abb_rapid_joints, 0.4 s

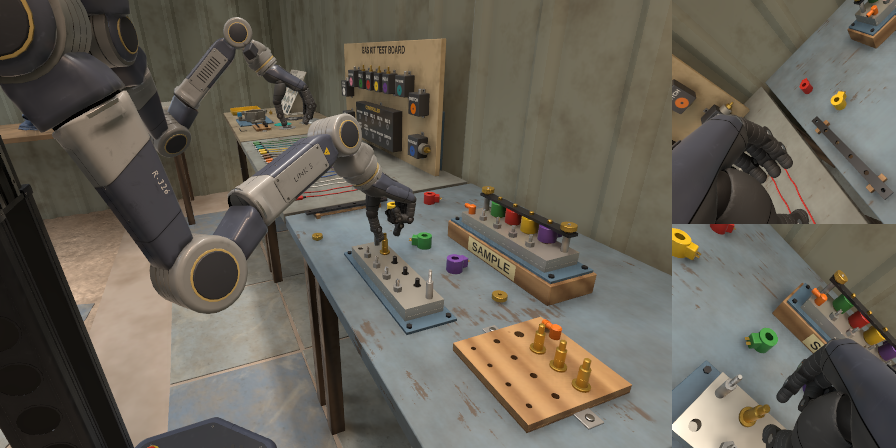R joints 4 24 -34 87 0 -73 23, 517 -39 81, 1 0 -100, 99 16 1, 12, tips 15 28 124, 15 66 126, 7 44 73, -10 40 66, -22 40 58. L joints 70 46 -49 109 51 -96 -5, 439 347 250, 0 0 -100, -98 18 0, 39, tips 15 -20 124, 21 -75 125, 4 -74 125, -12 -75 122, -27 -77 109. Torso joints 636. Base. Camera 204 -688 425, 28 87 -41, 94 -33 -5
T_ROB_R: MoveAbsJ [3.6,23.7,-34.1,87.1,-0.5,-72.7,22.8], vmax, fine, tool0;
T_ROB_R: g_MoveTo 12.3;
T_ROB_R: Set_thumb [14.8,27.7,124.5];
T_ROB_R: Set_index [15.2,66.2,125.8];
T_ROB_R: Set_middle [6.6,43.8,72.9];
T_ROB_R: Set_ring [-9.7,40.4,65.5];
T_ROB_R: Set_little [-21.9,39.7,58.0];
T_ROB_L: MoveAbsJ [70.2,46.2,-48.7,109.0,50.9,-96.4,-4.5], vmax, fine, tool0;
T_ROB_L: g_MoveTo 39.3;
T_ROB_L: Set_thumb [14.6,-19.9,124.4];
T_ROB_L: Set_index [20.9,-74.5,125.0];
T_ROB_L: Set_middle [4.1,-74.0,125.1];
T_ROB_L: Set_ring [-12.4,-75.1,121.7];
T_ROB_L: Set_little [-27.3,-77.4,109.4];
Set_torso [636.1];
Set_base [0.0,0.0,0.0];

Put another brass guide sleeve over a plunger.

T_ROB_R: MoveAbsJ [14.5,24.3,-28.0,88.4,5.8,-73.8,9.5], vmax, fine, tool0;
T_ROB_R: g_MoveTo 12.4;
T_ROB_R: Set_thumb [14.8,27.1,124.5];
T_ROB_R: Set_index [15.1,65.9,125.8];
T_ROB_R: Set_middle [6.6,43.9,74.2];
T_ROB_R: Set_ring [-9.7,40.4,65.7];
T_ROB_R: Set_little [-21.4,39.3,58.7];
T_ROB_L: Set_thumb [15.0,-20.2,124.3];
T_ROB_L: Set_index [20.9,-74.6,125.0];
T_ROB_L: Set_middle [4.1,-74.2,125.1];
T_ROB_L: Set_little [-27.2,-77.8,109.4];
